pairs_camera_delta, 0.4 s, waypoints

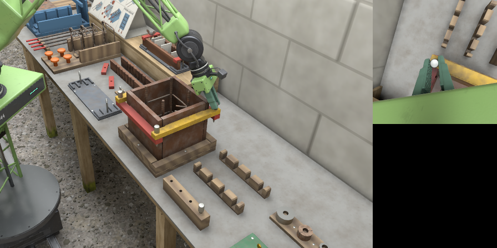R 106 -58 1323, 39 81 44, -33 57 -75, 16. Base. Camera 950, 5 -79 -61

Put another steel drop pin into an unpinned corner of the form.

position x=+0 y=+0 z=+0 grip=+15 | base forward=+0 left=+0 turn_left=+0.0
